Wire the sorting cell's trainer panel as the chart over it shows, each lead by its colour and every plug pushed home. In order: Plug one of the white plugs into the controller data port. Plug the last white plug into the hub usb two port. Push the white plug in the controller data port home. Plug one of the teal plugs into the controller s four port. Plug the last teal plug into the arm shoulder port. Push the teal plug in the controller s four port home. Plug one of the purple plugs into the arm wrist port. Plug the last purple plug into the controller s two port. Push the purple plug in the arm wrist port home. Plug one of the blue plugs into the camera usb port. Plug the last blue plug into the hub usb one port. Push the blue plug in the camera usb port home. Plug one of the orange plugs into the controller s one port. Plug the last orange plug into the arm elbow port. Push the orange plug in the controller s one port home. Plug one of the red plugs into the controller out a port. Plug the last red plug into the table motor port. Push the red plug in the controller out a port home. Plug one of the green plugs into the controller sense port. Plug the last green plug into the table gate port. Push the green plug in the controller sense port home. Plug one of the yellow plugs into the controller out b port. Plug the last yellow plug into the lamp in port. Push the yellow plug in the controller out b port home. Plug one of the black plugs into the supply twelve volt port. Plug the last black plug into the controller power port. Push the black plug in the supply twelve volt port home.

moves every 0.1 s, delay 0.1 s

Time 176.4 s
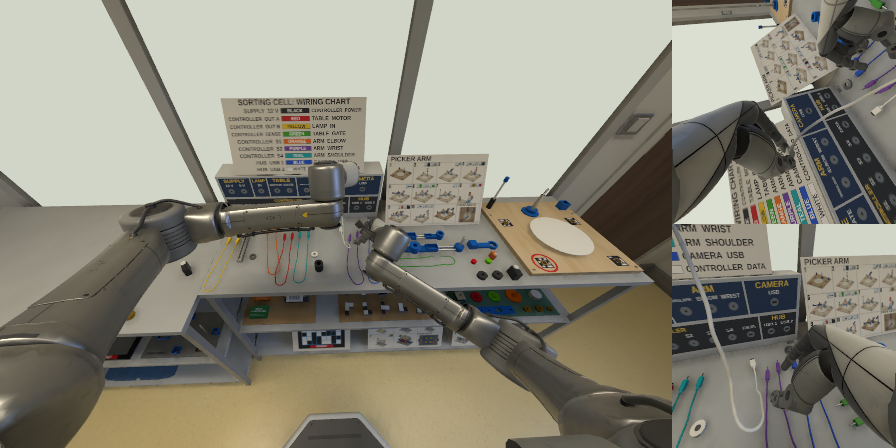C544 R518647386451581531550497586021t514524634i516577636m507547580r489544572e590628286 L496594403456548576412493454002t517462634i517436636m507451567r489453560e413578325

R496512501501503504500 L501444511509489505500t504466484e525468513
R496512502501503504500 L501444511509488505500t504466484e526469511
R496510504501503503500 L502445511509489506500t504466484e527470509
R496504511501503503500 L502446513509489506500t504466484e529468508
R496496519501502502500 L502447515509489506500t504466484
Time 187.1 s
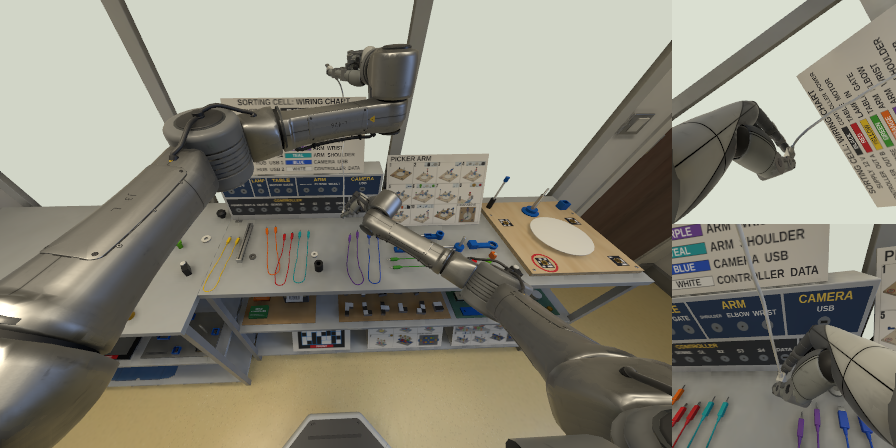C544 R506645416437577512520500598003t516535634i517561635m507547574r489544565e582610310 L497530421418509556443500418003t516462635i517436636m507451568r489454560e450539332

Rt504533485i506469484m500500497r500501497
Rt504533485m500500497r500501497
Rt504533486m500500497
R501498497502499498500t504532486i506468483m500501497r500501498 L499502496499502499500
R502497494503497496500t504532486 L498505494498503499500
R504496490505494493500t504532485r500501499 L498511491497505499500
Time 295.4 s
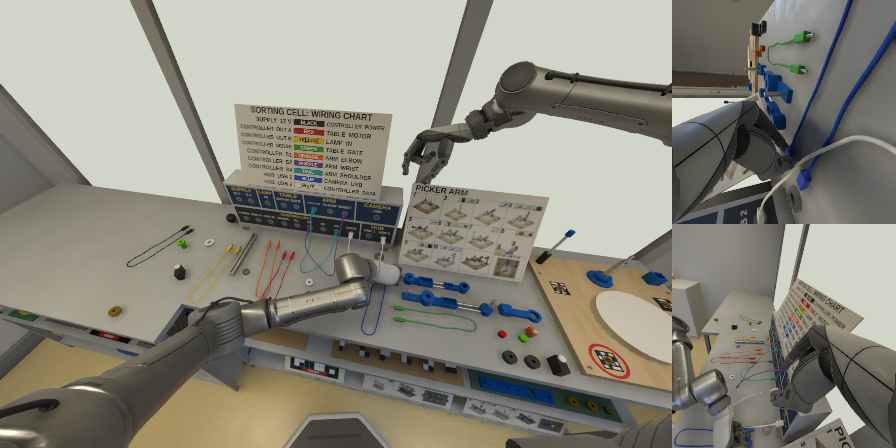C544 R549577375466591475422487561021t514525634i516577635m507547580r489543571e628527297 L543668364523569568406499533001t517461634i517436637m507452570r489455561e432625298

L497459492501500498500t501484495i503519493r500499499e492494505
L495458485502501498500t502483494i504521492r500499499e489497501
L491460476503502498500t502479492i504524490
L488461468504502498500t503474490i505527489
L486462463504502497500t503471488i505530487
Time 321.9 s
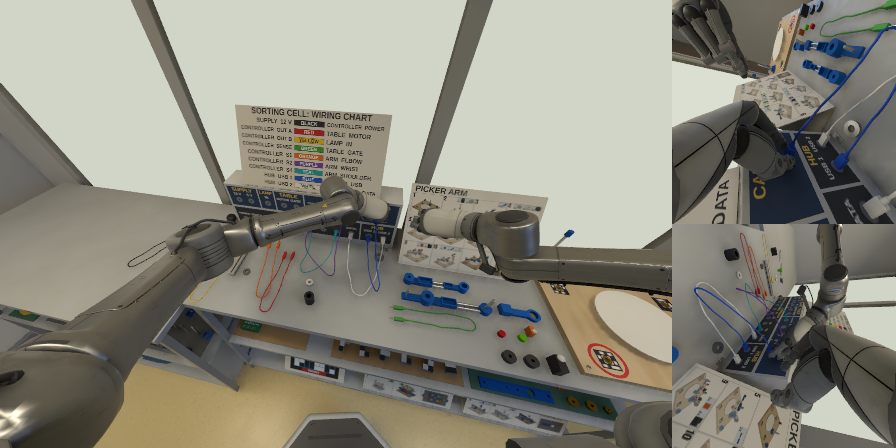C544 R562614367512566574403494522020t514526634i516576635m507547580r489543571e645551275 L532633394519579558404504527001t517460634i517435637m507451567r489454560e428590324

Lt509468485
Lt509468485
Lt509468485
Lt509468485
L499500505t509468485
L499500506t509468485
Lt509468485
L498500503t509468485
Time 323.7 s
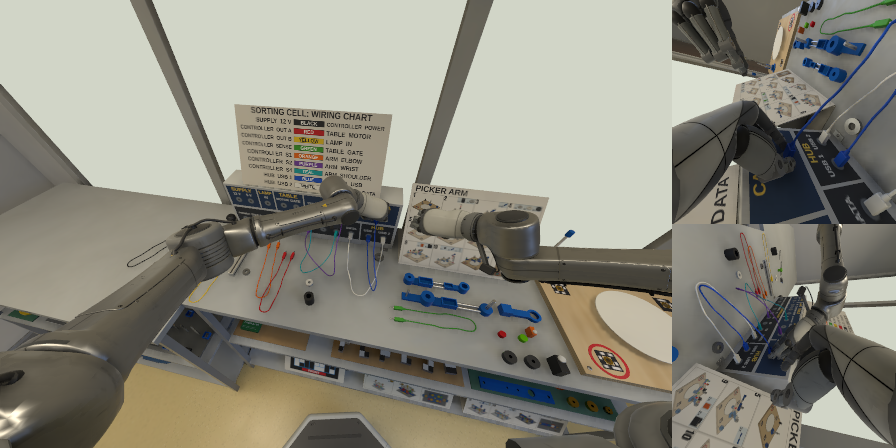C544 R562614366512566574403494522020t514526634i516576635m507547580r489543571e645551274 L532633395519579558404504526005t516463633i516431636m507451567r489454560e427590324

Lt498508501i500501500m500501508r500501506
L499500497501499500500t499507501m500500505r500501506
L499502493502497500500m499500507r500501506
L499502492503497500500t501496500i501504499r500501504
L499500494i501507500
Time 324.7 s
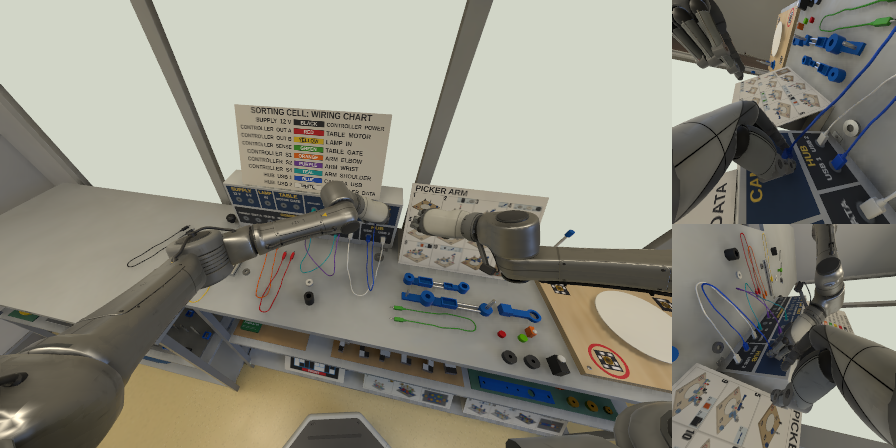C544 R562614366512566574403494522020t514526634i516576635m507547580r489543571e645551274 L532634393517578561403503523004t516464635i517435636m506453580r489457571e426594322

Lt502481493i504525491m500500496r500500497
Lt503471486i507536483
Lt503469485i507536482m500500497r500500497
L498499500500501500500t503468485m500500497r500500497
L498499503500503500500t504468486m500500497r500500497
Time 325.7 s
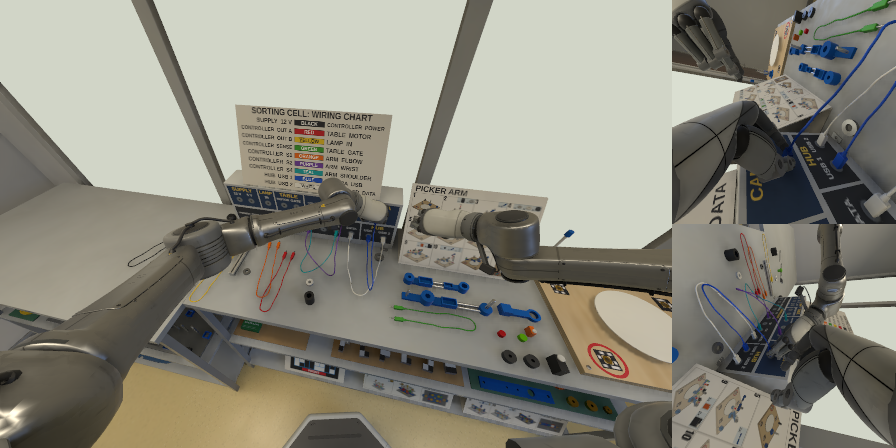C544 R562614367512566574403494522020t514526634i516576635m507547580r489543571e645551275 L532634394523578558406503533001t517462634i518437636m507452572r489456563e427589325

L499498508501505500500t503469486m500500497r500499498
L499498508501505500500t503470486m500499497
L499499509501504500500t503470486r500498499
L500500509t503470487
L501499509501498500500t503471487
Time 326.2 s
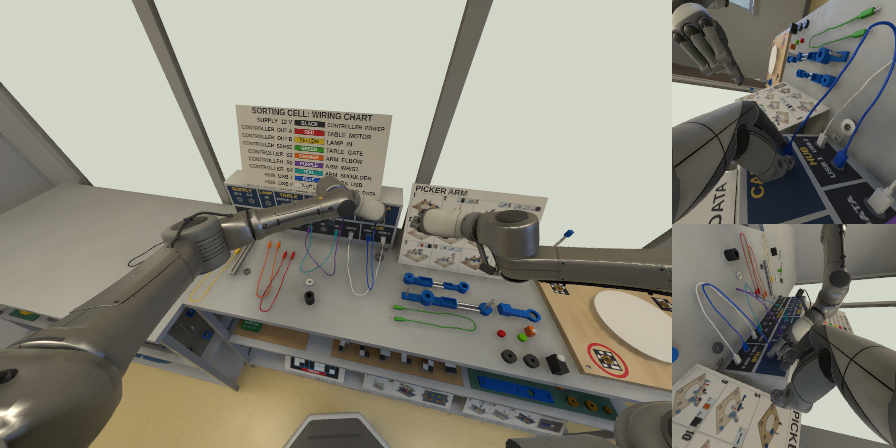C544 R562614367512566574403494522020t514526634i516576635m507547580r489543571e645551276 L532634395528578557409503541000t517460633i517435636m507451568r489454560e427587326

L501499508501494500500t503471487
L501499505501493500500t503473488i506536483
L501499504501494500500t501486495i502518494
Lt500499500i500499500
Lt500500499
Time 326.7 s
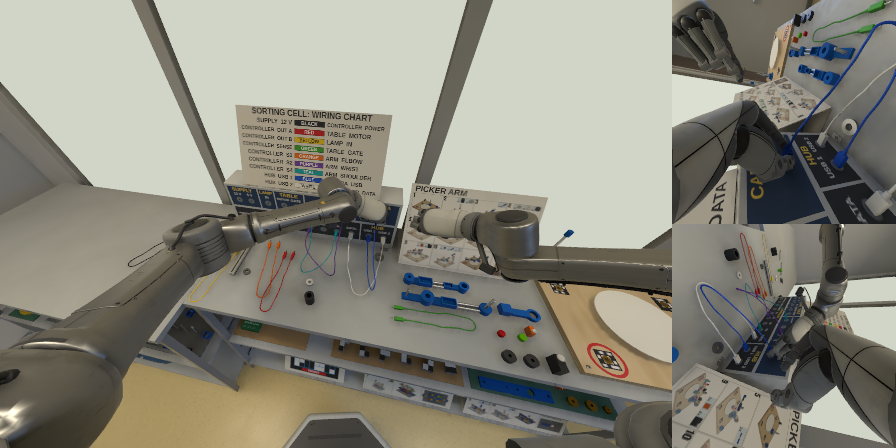C544 R562614367512566574403494522020t514526634i516576635m507547580r489543571e645551276 L532634395523578558406503534001t517460633i518435637m507451567r489453560e427588326

Lt500500499i500499500
Lt500501500
Lt500502501i500500499
Lt499506501i499496499m500500501r500501501
Lt498513501i499492498m500501505r500502505
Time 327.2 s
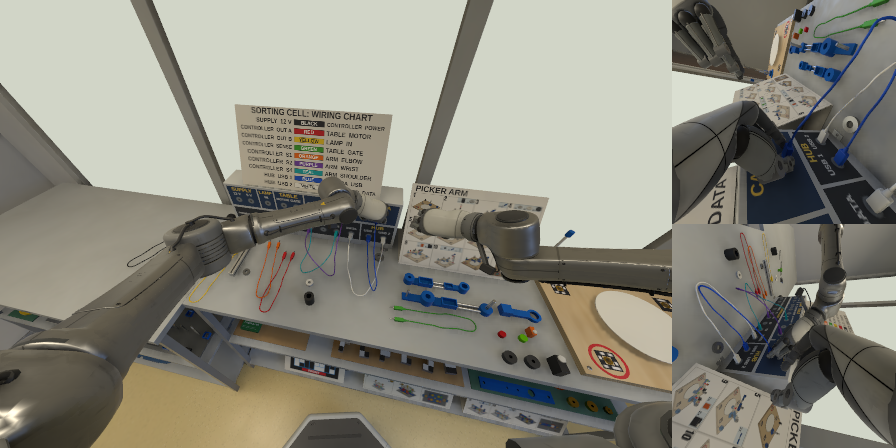C544 R562614366512566574403494522020t514526634i516576635m507547580r489543571e645551275 L532634395523577559405503533003t517461632i517432637m507451567r489453560e427588325

Lt497518502i499491499m500501504r500501506
Lt497520502i500495500m500501508r500501506
Lt497520502i500499500m500500507r500501506
L497499502t497520502m500500506
L497500501500497500500t497519502r500501503e501499500
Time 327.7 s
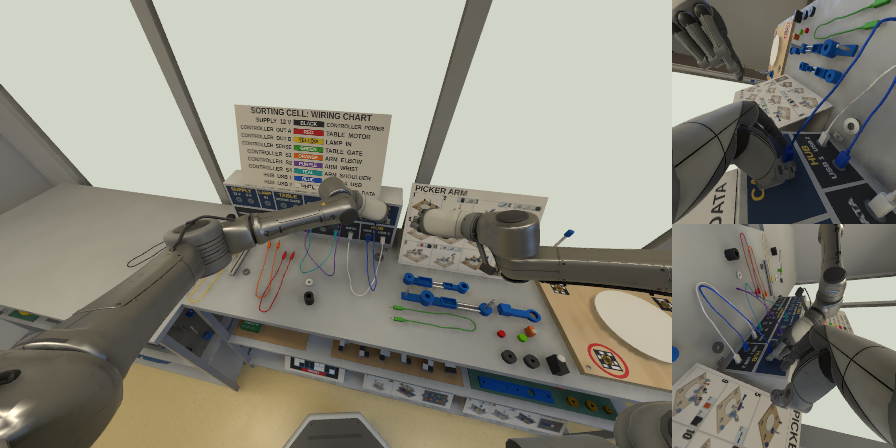C544 R562614366512566574403494522020t514526634i516576635m507547580r489543571e644551275 L533634395523577559406503533017t515471632i517423635m507453577r489456569e427589325

L498500499500492500500t497518502m500500502
L499499498500491500500m500500502
hold
L499499499t499503500
Lt500499500
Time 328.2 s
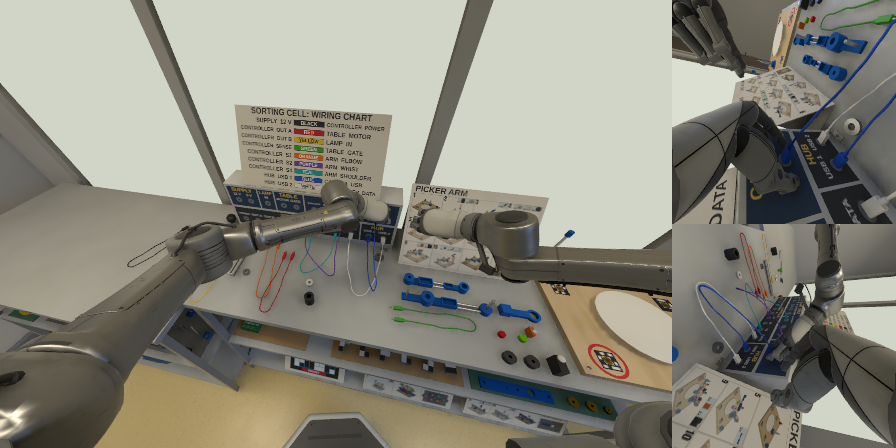C544 R562614366512566574403494522020t514526634i516576635m507547580r489543571e645551274 L532634394517578560403503523033t512487634i517424635m507453580r489457571e427592323

Lt501496500
Lt501494500
Lt501492500
L499497497501500500500t501493500
L499493494502501500500t501494500
L498487489503501499500t501495500
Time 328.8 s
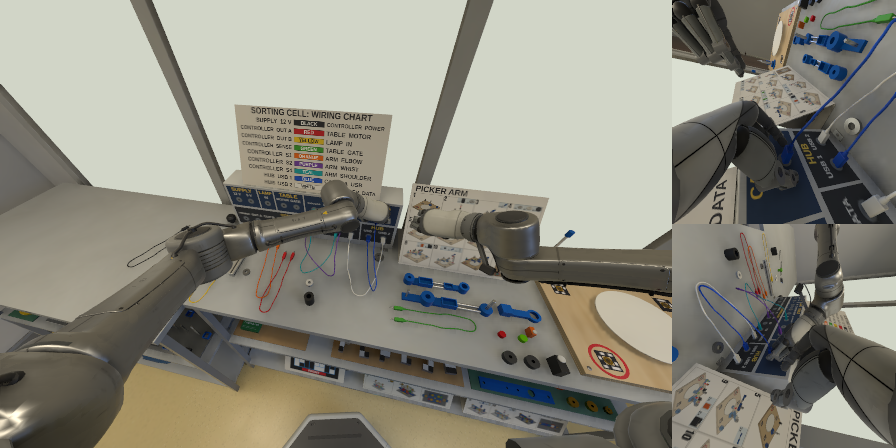C544 R562614366512566574403494522020t514526634i516576635m507547580r489543571e645551274 L532634394517577561403503523025t514480635i517424635m507453580r489457571e427592323

L498481484505501499500
L497474481505501499500
R498499499 L496467479504501499500
R495498500499502501500i500501500 L489467481t501496499i500502500
R489497500496503504500t501506499i501495499m500500499r500500499 L480473485501499500500t501495500i500504500
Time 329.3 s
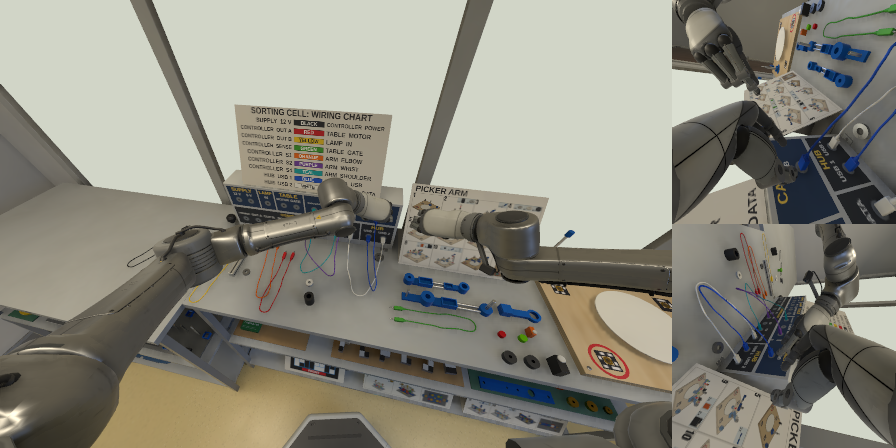C544 R562614366512566574403494522020t514526634i516576635m507547580r489543571e644551275 L531621385520572566403503526021t514475634i517424635m507453580r489457571e418592321

R482496502494505507500t500501500i500499500m500500501r500501500 L469484493501498500500t501495500
R475495503492508509500t500503500i500497500m500500501 L458497499500497500500i499504500
R470494503490510511500t501510498i501491498m500500498r500501498 L451506503500496500500t500497499i500504499
R470493503489510512500t500499500i500501500m500501500r500500501 L450509505500495500500t501488497i501512497m500500497r500500498
R470493503489510512500i499502501r500499501 L450510505500495500500t500501500i500499500m499500500r500500501
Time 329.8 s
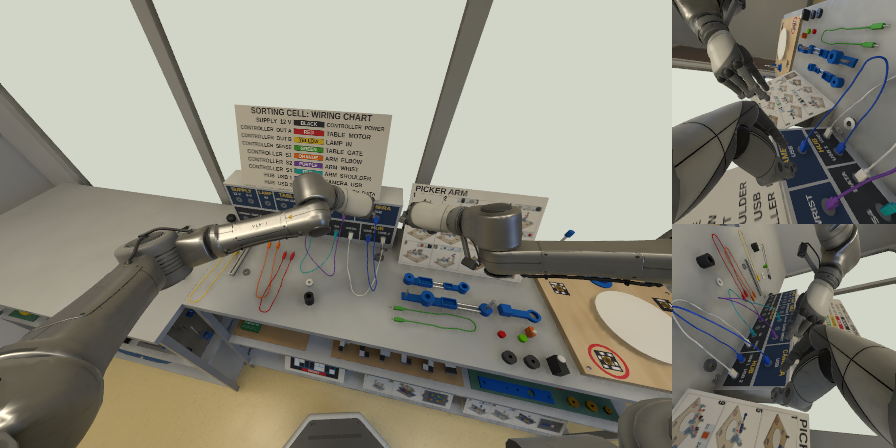C544 R552613367510576564407484534013t515531634i517572635m507547580r489544571e641552282 L514617384517571568402502521012t515469634i516429635m507453580r489457571e405591318

R470494503490510512500m500500502e485504526 L450510505500495501500t500495499i501504499m500500499r500500499
R470494504490510512500e485506524 L450510505501496501500t499506502i499495502m500500502r500500501
R470494504490510512500e484509523 L449510505500496501500t499504501
R470493504489510512500 L449509505500495500500
R470495503489509512500 L449512504500495500500
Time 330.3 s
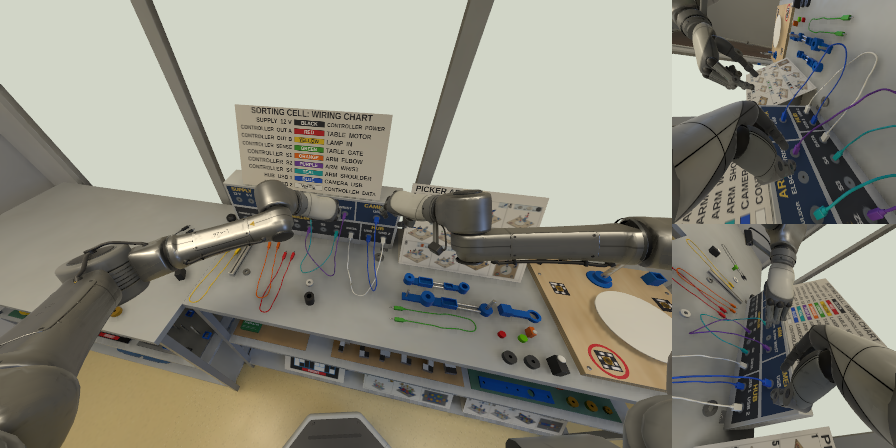C544 R536612369501589545421473556017t515527634i516574636m507547581r489543572e632557297 L486624387510571569401501513011t515468634i517430635m507453580r489457571e384591305

R471494504490509512500 L450510505501495500500
R471494504490510512500 L451509506501495501500
R472495503490510512500 L450510505500495501500
R472495503490510513500 L450509505500496500500
R472495503490510513500e481511518 L450510505500496500500
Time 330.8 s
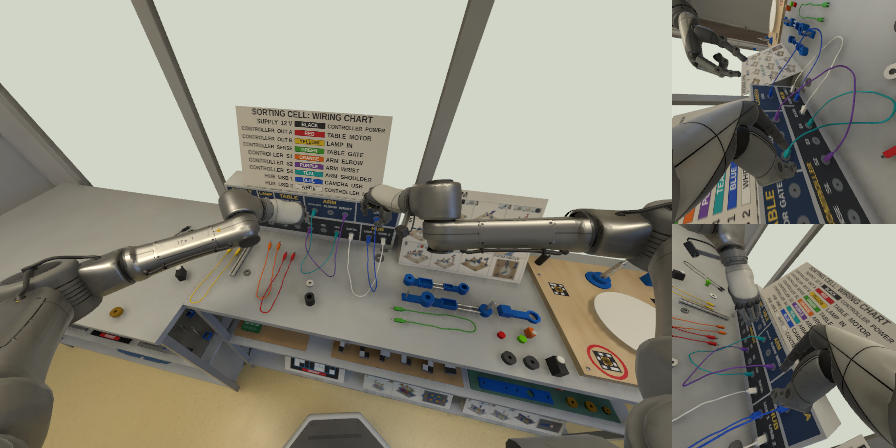C544 R522610371488595529437470572017t515527634i516574636m507547581r489543572e626562305 L463629390504571571400501505012t515469634i516430636m507453580r489457571e373588297

R472495504490510512500 L450510505501495501500
R472495504490510511500 L452511505501495501500
R473495503490509511500 L456512505501496500500
R477497502491508511500 L465519503500497500500
R481497502493507509500 L477525501500498501500
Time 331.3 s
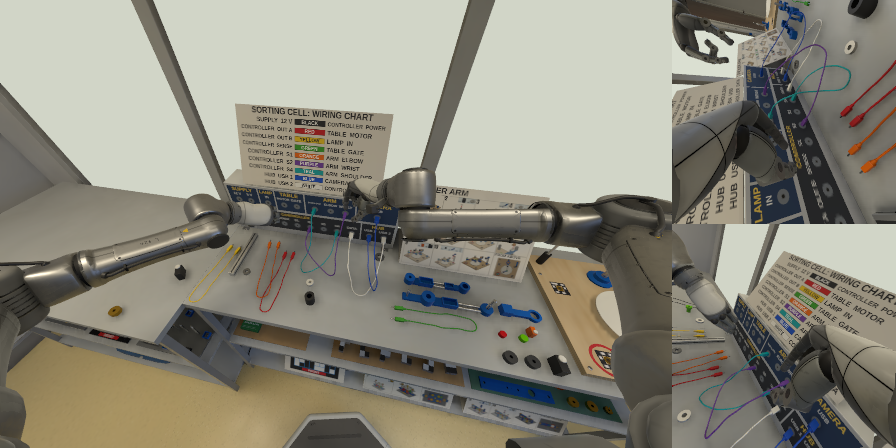C544 R507606373472595514458474587017t515527634i516574636m507547581r489543572e616566313 L438634394499570571400501497012t515469634i516430636m507453580r489457571e363581289

R484497501494506507500 L488532500500498501500
R487497501495505506500 L496537500
R488498501496505506500 L500539499
R489498501496504505500 L501537499
R491498500497503504500 L501531498
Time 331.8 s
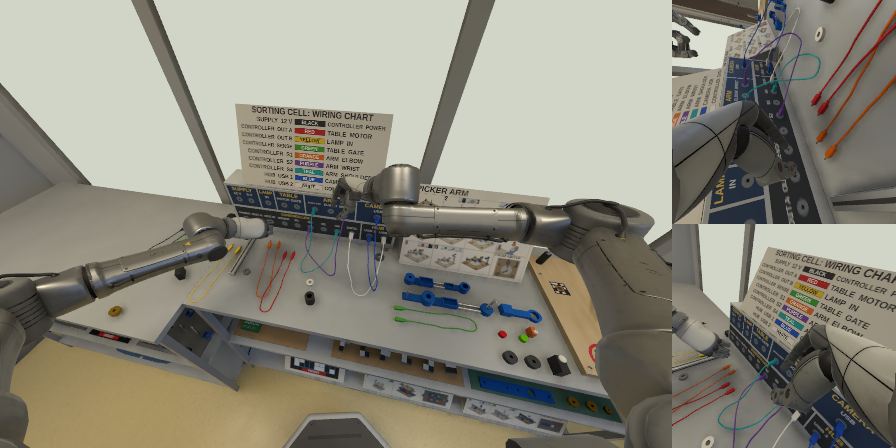C544 R497605374459591507471480594017t515527634i516574636m507547581r489543572e609572317 L431653395497570571400501495012t515469634i516430636m507453580r489457571e366589287

R494498500498503503500 L501522498
R497498499499502502500 L501512498
hold
hold
hold
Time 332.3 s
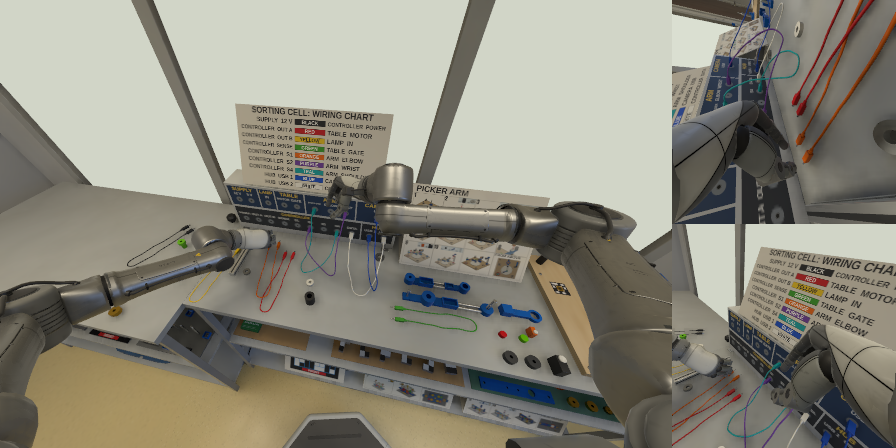C544 R494605374456590506475482595017t515527634i516574636m507547581r489543572e607573318 L431662394496570571400500495012t515469634i516430636m507453580r489457571e368593287

L501499499
R501500499
R502500499 L502499499
hold
hold
hold
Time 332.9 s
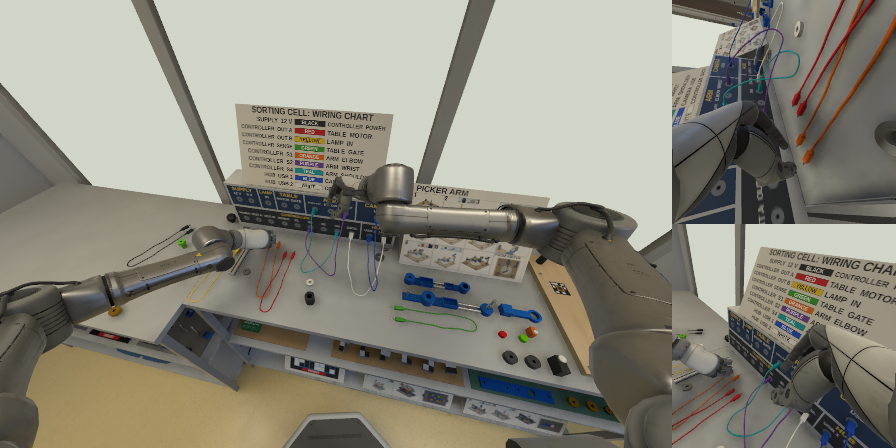C544 R495605375456590506475482595017t515527634i516574636m507547581r489543572e607573318 L431662394496570571400500495012t515469634i516430636m507453580r489457571e368593287

L501504501500502500500
L500509503500503500500
L498513506500503500500e508478524
L498515506500503500500e511475528
L498513505500502501500
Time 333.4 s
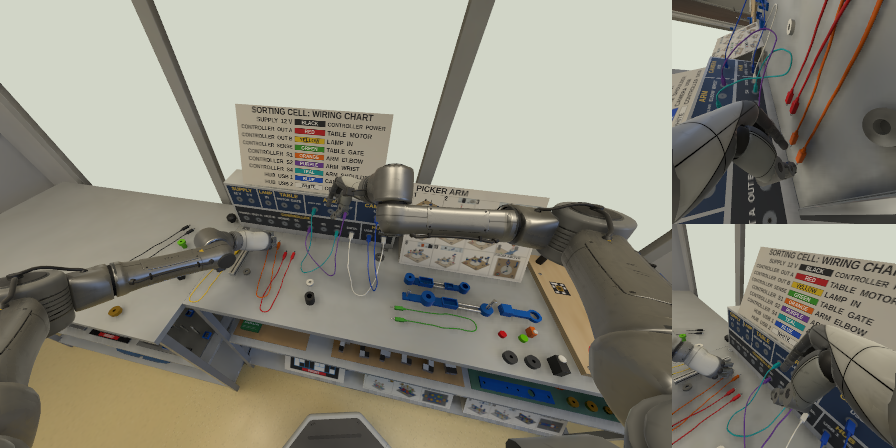C544 R495605375456590506475482595017t515527634i516574636m507547581r489543572e607574318 L430668397500570572400501499012t515469634i516430636m507453580r489457571e370586295

L500511501
L502509498
L502506498
hold
hold
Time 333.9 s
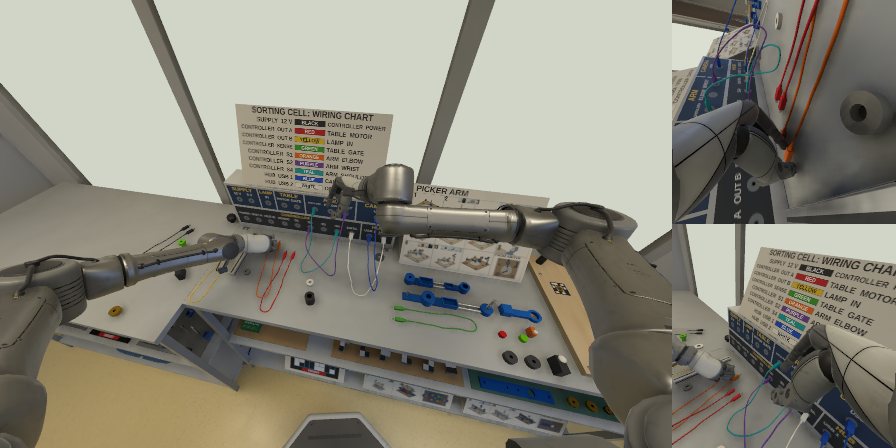C544 R495605374456590506475482595017t515527634i516574636m507547581r489543572e607573318 L430672398500570572400500500012t515469634i516430635m507453580r489457571e372587297

hold
Lt500497500i500502500
L501501498t501494500i501505500
hold
Lt501494500i501506500
Lt501494500i501507500
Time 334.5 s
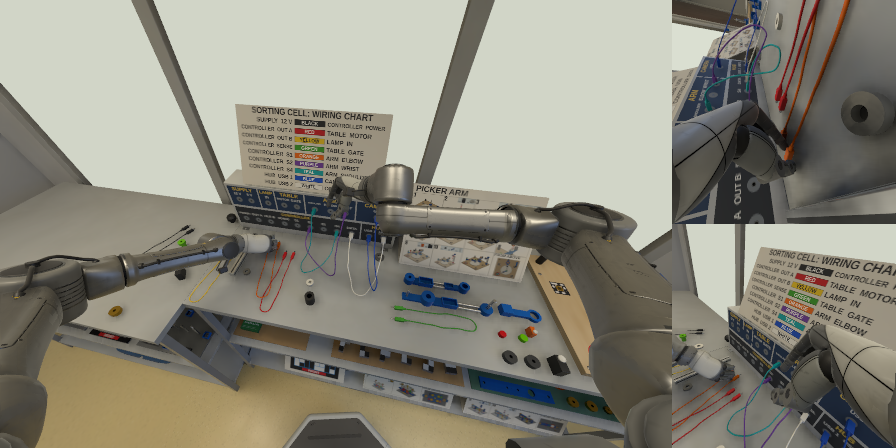C544 R495605375456590506475482595017t515527634i516574636m507547581r489543572e607574318 L430671398500570572400500500007t516466635i516432636m507453580r489457571e372587298

Lt501494500i501507500
Lt501493499i501508499
Lt501493499i501509499
Lt501495499i501507499
Lt502486495i503516494m500500499r500500499
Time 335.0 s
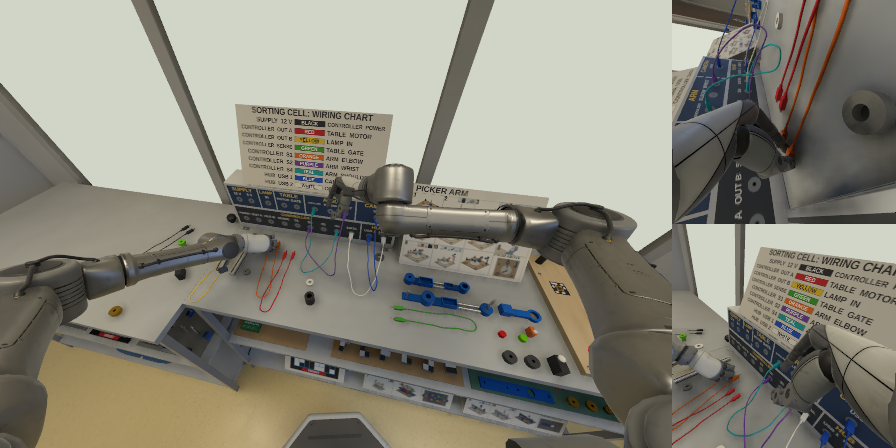C544 R495605375456590506475482595017t515527634i516574636m507547581r489543572e607574318 L430671398500570572400500500000t516461635i517437637m507453580r489457571e372587298

Lt503474489i505527487m500500496r500500497
Lt504465483i507536481
Lt504467484i507535481m500500497r500500497
Lt504467484m500500497r500500497
Lt504468484m500500497r500500497
